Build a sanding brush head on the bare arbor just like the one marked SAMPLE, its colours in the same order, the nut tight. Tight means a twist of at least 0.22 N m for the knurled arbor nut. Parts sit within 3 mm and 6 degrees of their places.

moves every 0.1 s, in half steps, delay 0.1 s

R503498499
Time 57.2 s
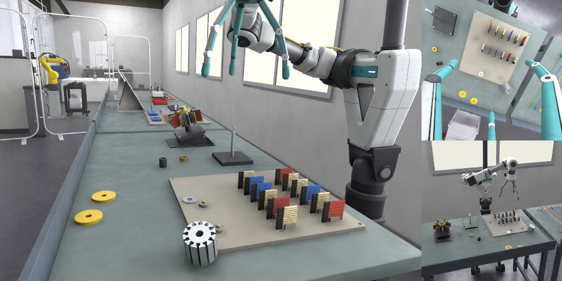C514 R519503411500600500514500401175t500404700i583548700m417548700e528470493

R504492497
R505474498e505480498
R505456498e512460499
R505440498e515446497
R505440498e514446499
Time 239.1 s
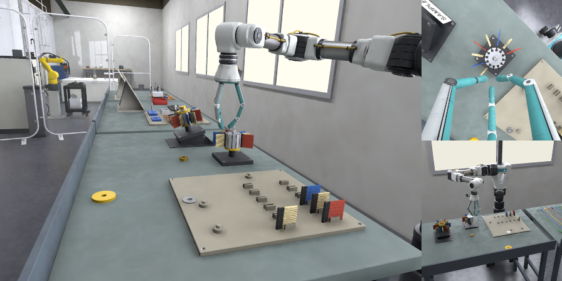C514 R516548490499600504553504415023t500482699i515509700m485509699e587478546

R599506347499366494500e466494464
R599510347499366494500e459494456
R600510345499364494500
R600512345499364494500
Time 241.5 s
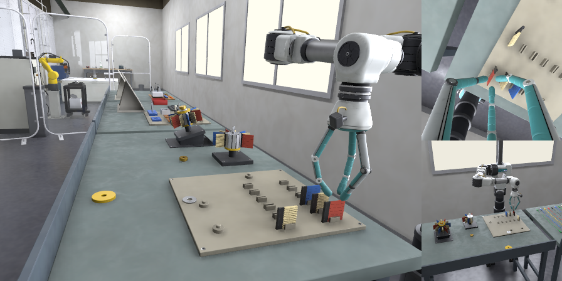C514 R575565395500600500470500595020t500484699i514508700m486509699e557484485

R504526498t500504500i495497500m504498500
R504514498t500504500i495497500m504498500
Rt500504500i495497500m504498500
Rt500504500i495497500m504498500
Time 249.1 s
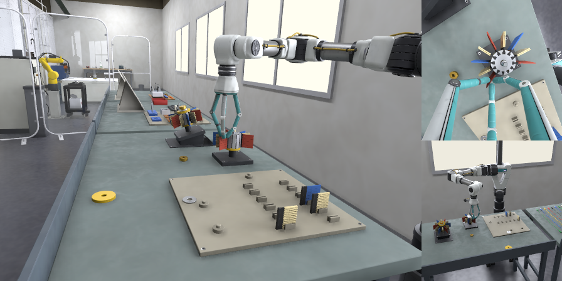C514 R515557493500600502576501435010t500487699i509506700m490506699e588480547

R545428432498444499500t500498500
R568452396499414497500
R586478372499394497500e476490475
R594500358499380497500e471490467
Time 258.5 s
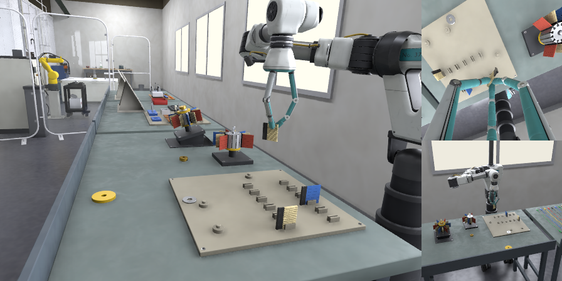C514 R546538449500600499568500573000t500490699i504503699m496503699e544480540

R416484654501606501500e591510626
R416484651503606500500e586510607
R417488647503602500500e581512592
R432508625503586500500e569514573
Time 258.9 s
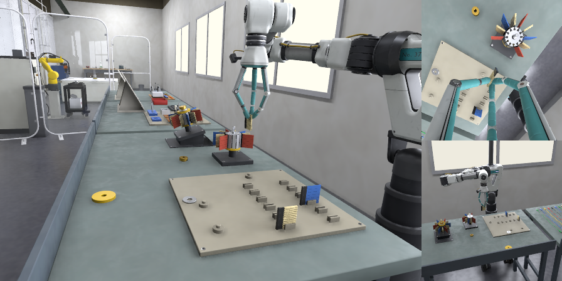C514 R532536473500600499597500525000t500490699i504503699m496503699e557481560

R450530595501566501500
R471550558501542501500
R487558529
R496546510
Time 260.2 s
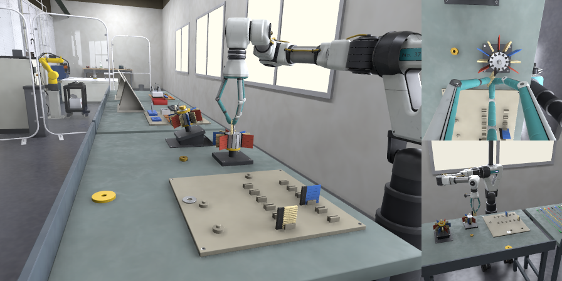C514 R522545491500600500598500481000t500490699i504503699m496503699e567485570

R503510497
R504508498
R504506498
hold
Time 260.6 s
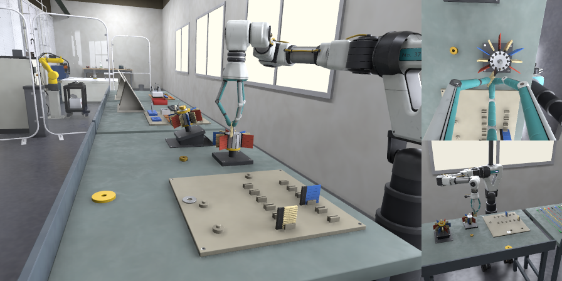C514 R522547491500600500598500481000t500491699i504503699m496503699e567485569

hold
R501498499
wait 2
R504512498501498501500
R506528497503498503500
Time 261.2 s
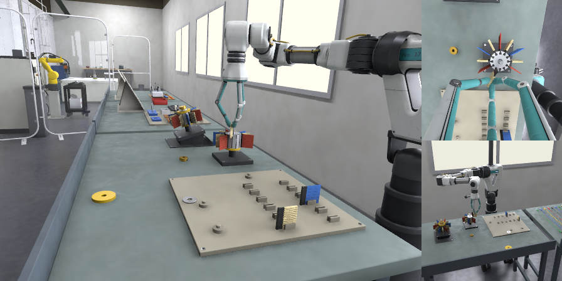C514 R522548490500600500598500481000t500491699i504503699m496503699e567485569

R506544497
R503550497503500503500
R503546497
R501540499
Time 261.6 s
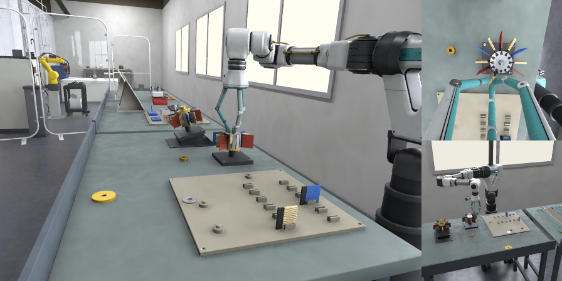C514 R522554490499600501598501482000t500491699i504503699m496503699e566487569

hold
hold
R503504500
hold
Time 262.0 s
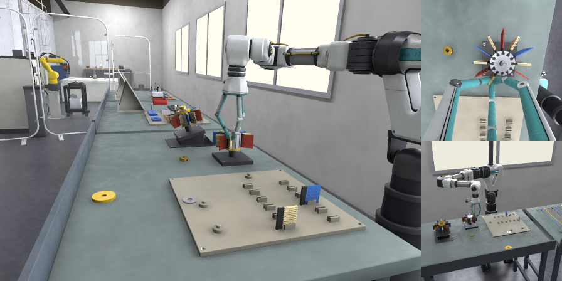C514 R522558490499600502598501482000t500491699i504503699m496503699e566488569

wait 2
R503498497t500512496i484490493m515491493
Rt500504499i495497498m505497498
Rt500499500i501500500m499500500
Rt500499500i501501500m499501500
Rt500499500i501501500m499501500
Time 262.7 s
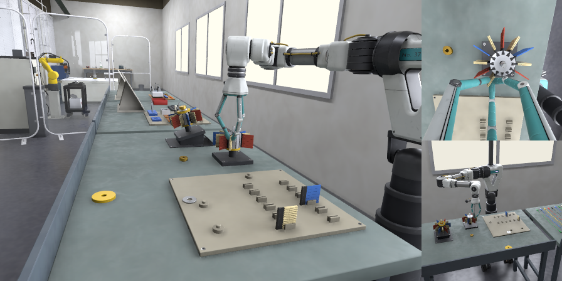C514 R522559490499600502598502482003t500489700i505504700m495504700e566488569

R503494500t500498500i502501500m498501500
R503470500t500495500i506503500m494503500
R505444494500496500500t500492500i510504500m492504500
R522428468501476499500t500495500m493503500
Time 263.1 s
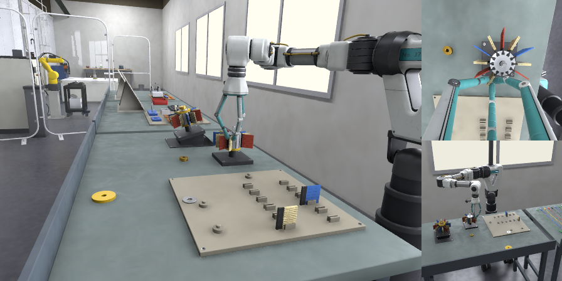C514 R522558490499600502598502482010t500486700i507506700m492506700e567488569

R543430433500450497500t500499500e468476470
R564452399500422497500
R580480373500402497500
R591502361500390497500
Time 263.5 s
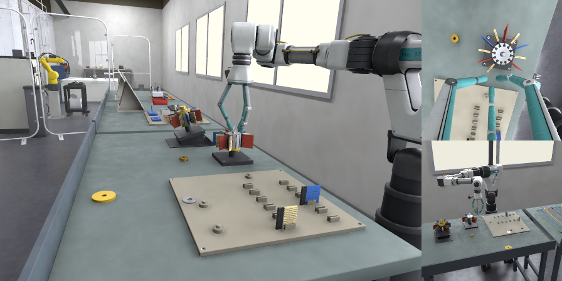C514 R526548483499600501600501501023t500482700i516509700m485509700e562485565

R594512355500384497500
R594514352500382497500e421504391
R592516351499382499500e423504374
R594516352499382499500e429502365
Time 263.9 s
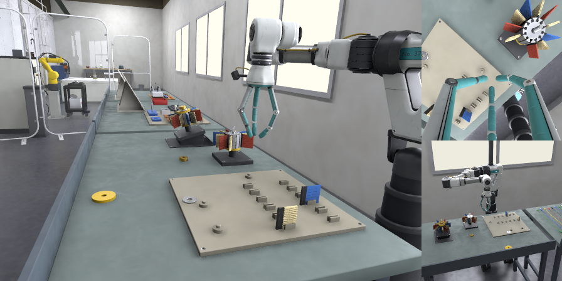C514 R539549461499600501582500557023t500482700i516509700m485509700e550485550

R597516352499382499500
R598516354499382499500
R597518355499384499500
R591530361499390499500
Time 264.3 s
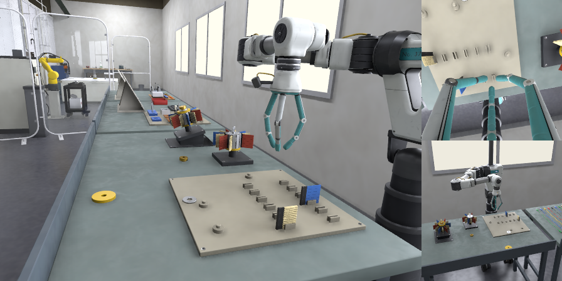C514 R553552439499600501533499594023t500482700i516509700m485509700e538486527

R585544374499400499500
R563560409499426499500
R540564442499452499500
R520550472
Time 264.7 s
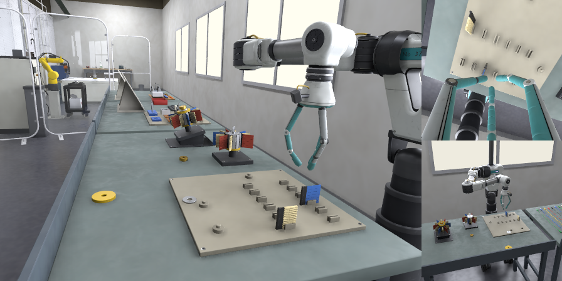C514 R566558419499600501479499598023t500482700i516509700m485509700e534490503

hold
hold
hold
hold
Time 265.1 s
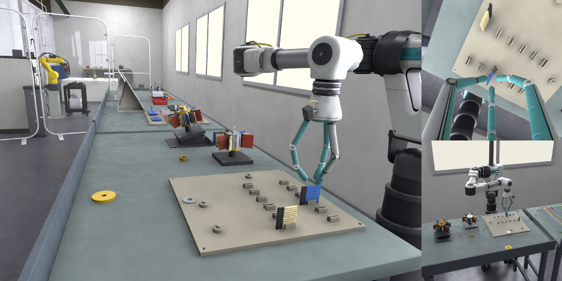C514 R568564415500600500469500595023t500482700i516509700m485509700e534494500

hold
R504516498t500505500i495497500m505497500e500504506
R507530498
R507534498500502500500t500505500i495497500m505497500
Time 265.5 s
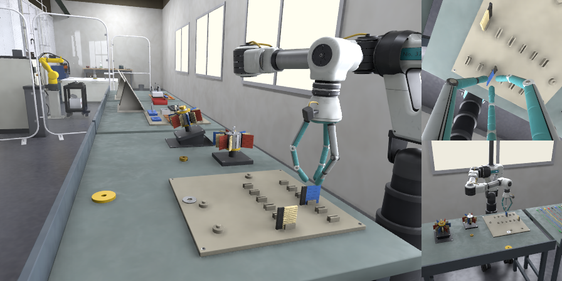C514 R568566415500600500469500595017t500485700i513508700m487507700e534495500

R506526500t500505500i495497500m505497500
Rt500505500i495497500m505497500
R503506500t500505500i495497500m505497500
Rt500502500i495497500m505497500
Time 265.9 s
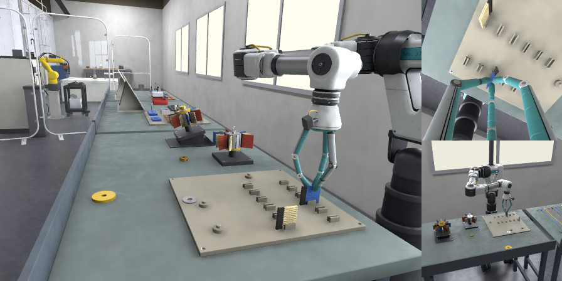C514 R569570415500600500470500595004t500491700i507504700m493504700e534497500

Rt500504498i494496497m505497497
Rt500511495i488492493m512492493
Rt500517493i481488489m519489490
Ri481488490m519488490
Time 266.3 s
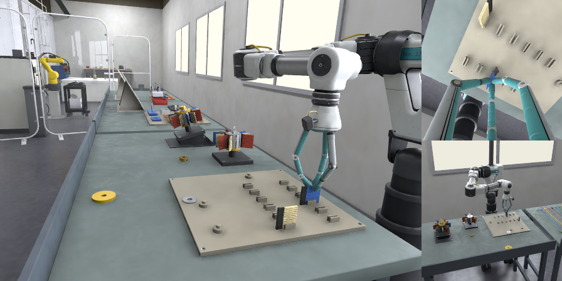C514 R569570416500600500470500595000t500492699i504503699m496503699e534497500

hold
R501490499
R501476499
R501450499
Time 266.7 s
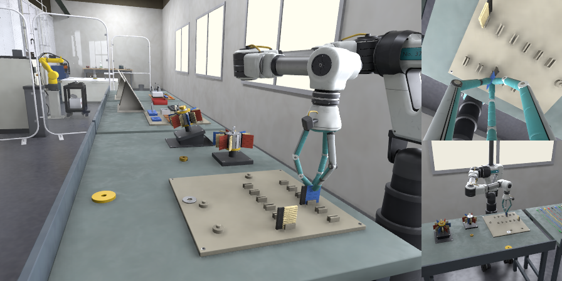C514 R569570415500600500470500595000t500493699i504503699m496503699e534497500

R503422500
R501384501500502500500
R496360510500508500500
R479364546500526500500
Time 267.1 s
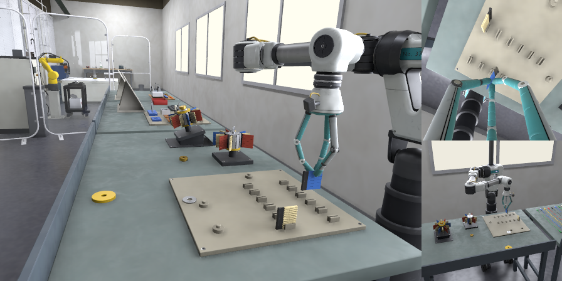C514 R568558416500600500471500596000t500493699i504503699m496503699e534491500

R458388584500548500500
R430424616500570500500e524458651
R411452633500584500500e537474671
R402472641501588499500
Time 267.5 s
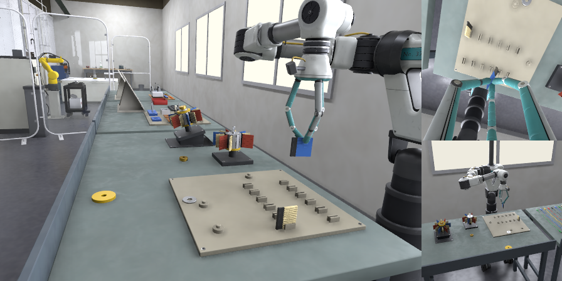C514 R561541428500600499495501600000t500493699i504503699m496503699e535481512

R402478644503590500500
R409482650503590500500
R418482656501590501500
R429482661501590501500
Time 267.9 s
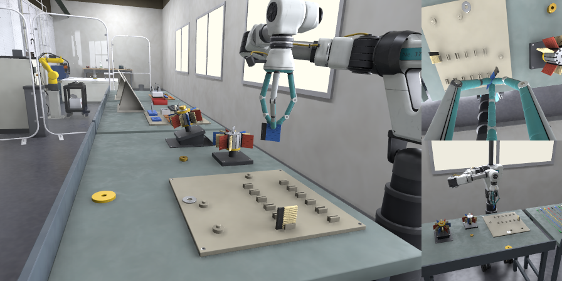C514 R546538450500600499542500591000t500493699i504503699m496503699e543480538

R439482665501590501500e603504645
R442482665503592500500
R440486658503588500500
R447504633503576500500
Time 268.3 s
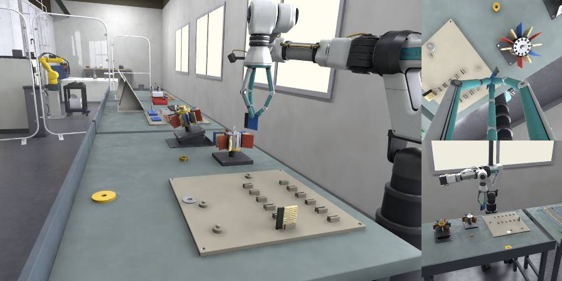C514 R535536475500600499579500561000t500493699i504503699m496503699e557480560

R457528602501558501500
R474548560501536501500
R488558530
R496546510501508501500
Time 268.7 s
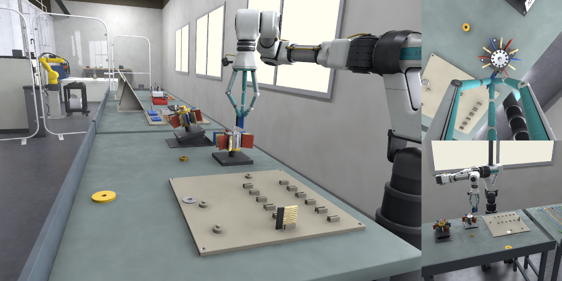C514 R529540491500600500594500535000t500493699i504503699m496503699e569483571

hold
hold
hold
hold
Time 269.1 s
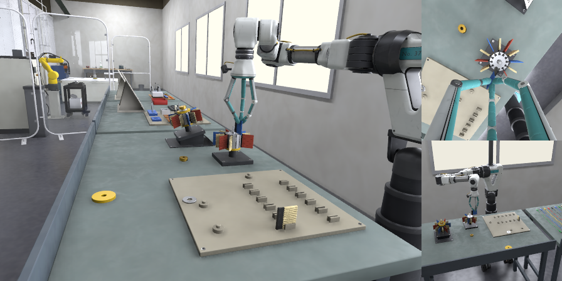C514 R528545492500600500595500533000t500493699i504503699m496503699e570485572

hold
R504502493
R505504488
R505508488
R504508493
R504510496
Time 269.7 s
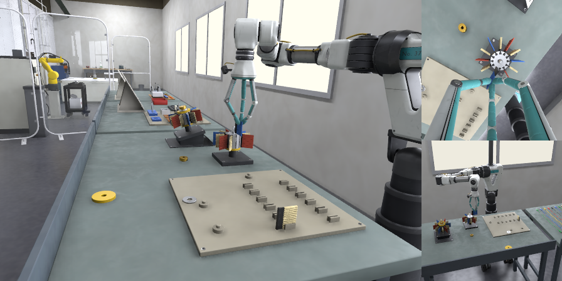C514 R528546491500600500594500533000t500493699i504503699m496503699e569485572

R504510498
hold
hold
hold
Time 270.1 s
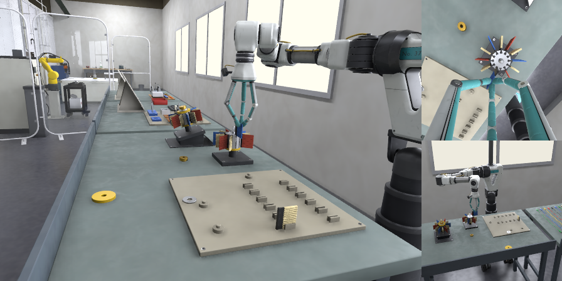C514 R528548490500600500594500533000t500493699i504503699m496503699e569485572

hold
R501512499
R503528500
R503544500
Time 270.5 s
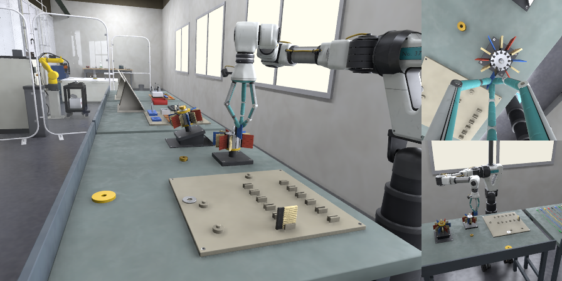C514 R528549491500600500594500533000t500493699i504503699m496503699e569485572

R504550498
R503546497499502501500
R503538497
R501524499
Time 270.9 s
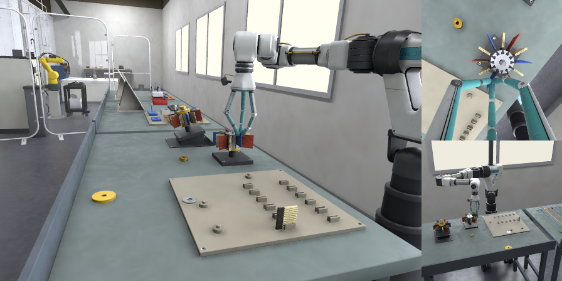C514 R528556491500600500595500532000t500493699i504503699m496503699e570487572

hold
R501504499
hold
Rm519489491
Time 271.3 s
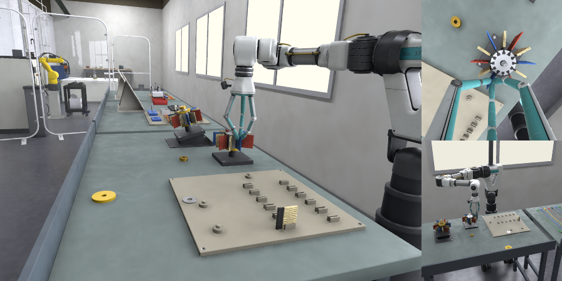C514 R528559491500600500595501532000t500493699i504503699m496503699e570488572

hold
Rt500511495i486491493m514491493
R504498498t500504499i495497498m505497498
Rt500499500i501500500m499500500
Rt500499500i501500500m499501500
Rt500498500i501501500m498501500
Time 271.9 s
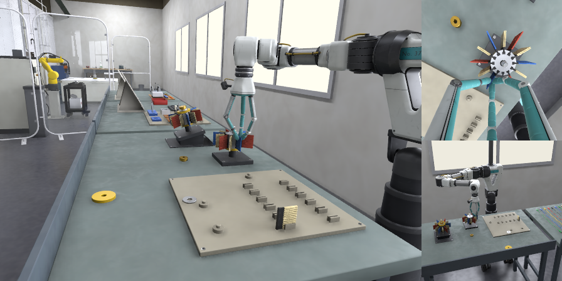C514 R528559491499600500595501532002t500491699i505504699m495504699e570488572

R501498499t500498500i502501500m498501500
R501494499t500495500i507503500m494503500
R501470499t500492500i509504500m492504500
R504442493501496501500t500494500
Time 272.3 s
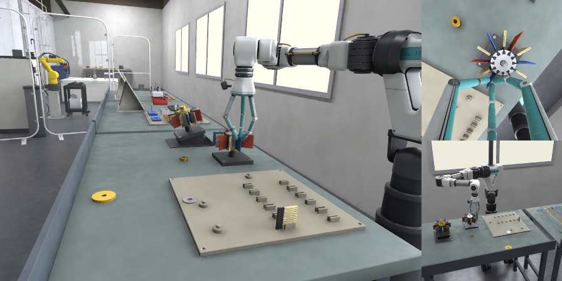C514 R528559491500600500595501532011t500487699i510506699m490506699e570488572

R510426460501484501500
R518430419500466500500e445478451
R524452375500450500500m499500500
R530480348501438499500
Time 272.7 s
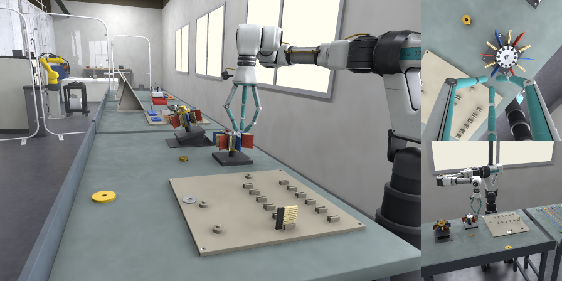C514 R529549484499600499591501541022t500482699i515509699m485509699e567486569

R534498332501432499500
R535508325500428500500
R536512323500426500500e409502355
R536514323500426500500e420502351
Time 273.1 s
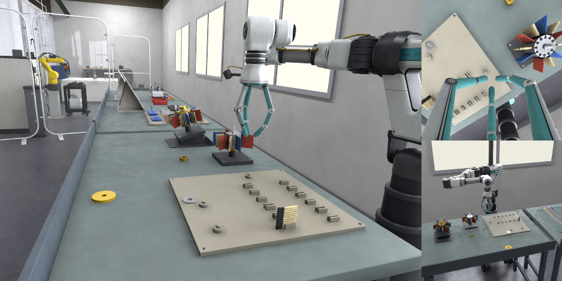C514 R534548459500600500571500570022t500482699i515509699m485509699e550485551

R536514323500428500500e431500343
R536514323500428500500
R536514323497428500500
R536514323497428500500
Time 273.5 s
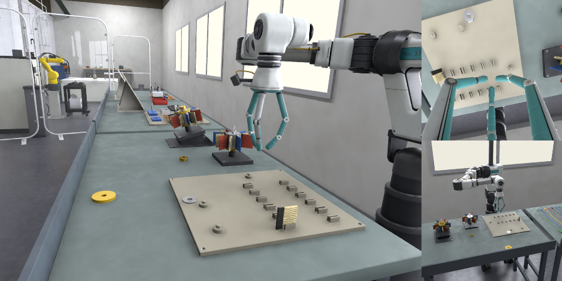C514 R538551432500600501539499592022t500482699i515509699m485509699e538485526

R536514323497426500500
R535516325499428501500e490510335
R535526330499430501500e501512337
R533540345499436501500
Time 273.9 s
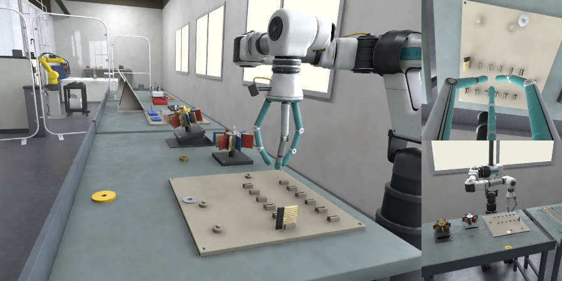C514 R543554405500600501502499600022t500482699i515509699m485509699e533486499

R526554384497452500500
R516564427497470500500
R509550467
R504530487
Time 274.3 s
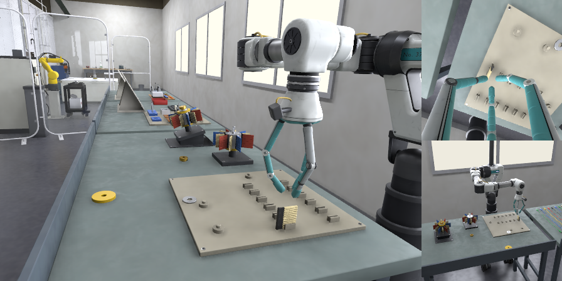C514 R547562387500600500477500597022t500482699i515509699m485509699e535490479

R503512497499498501500
hold
hold
hold
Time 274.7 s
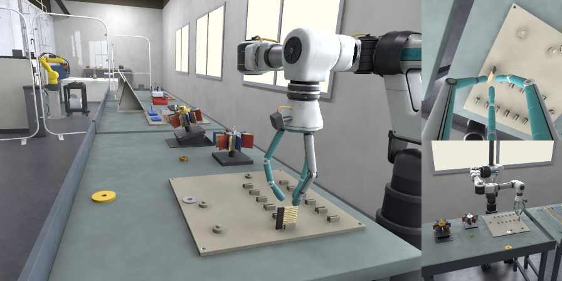C514 R547565387500600500475500597022t500482699i515509699m485509699e535492478

R506516497t500503500i496498500m503498500
R508530497
R508534497t500503500i496498500m503498500
R506526497t500503500i496498500m503498500
Rt500503500i496498500m503498500
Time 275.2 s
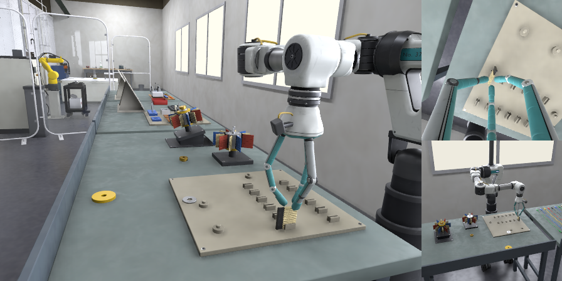C514 R547568387500600500475500597015t500485699i511507699m488507699e535494478

R503506500t500503500i496498500m503498500
Rt500503500i496498500m504498500
Rt500504500i496498500
Rt500499500i496497500m504498500
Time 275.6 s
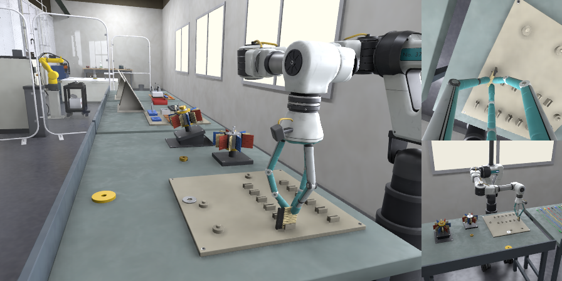C514 R547570386500600500475500597007t500488699i507505699m491505699e536495478

Rt500498500i501500500m504497500
Rm504497500
Ri499499500m501499500
R501490499t500507498i490494496m507496496
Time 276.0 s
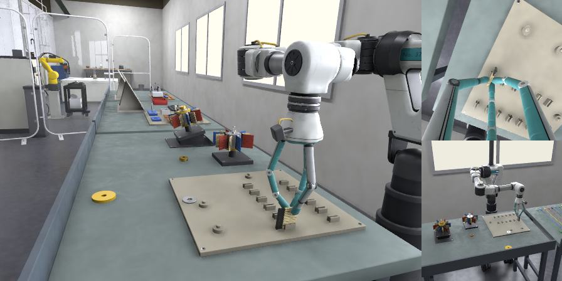C514 R547570386500600500475500597005t500487699i507504700m495503700e536496478

R501478499t500513495i482490492m514491492
R501454499t500517493i478488489m520488489
R503426500t500515494m519489490
R503390500i480488490m519489491e499438499
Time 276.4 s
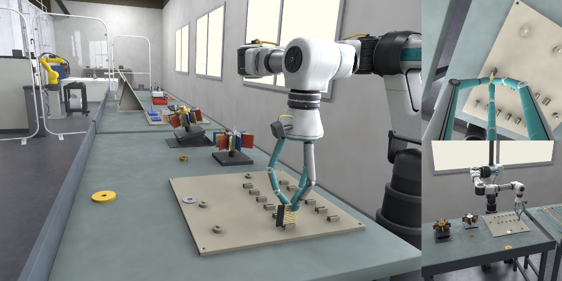C514 R547568387500600500475500597001t500489698i504502699m496503699e535494478

R502364510500504500500e497426509
R497366544500512500500e494424538
R493386587501522499500
R486422629501532499500
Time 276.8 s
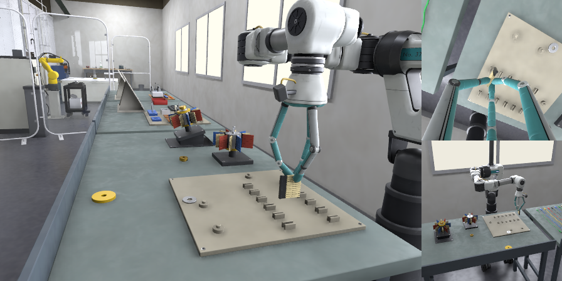C514 R547550388500600499477501597000t500490698i503503699m496503699e535484479

R481450655501538499500
R480472668503542500500
R479480672503544500500e513496671
R482486672503546500500e526494672
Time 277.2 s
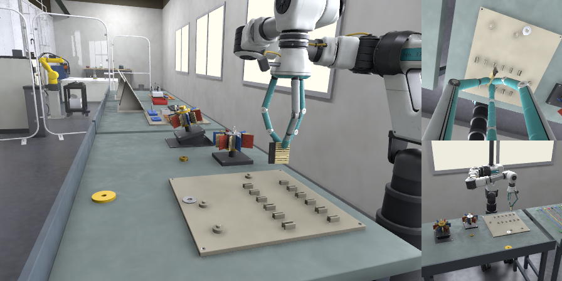C514 R544540409500600499495501600000t500490698i503503699m496503699e534480500

R482486672501546499500e539498676
R482486672501544499500e551502674
R482486672501544499500e565500673
R481486673503544500500
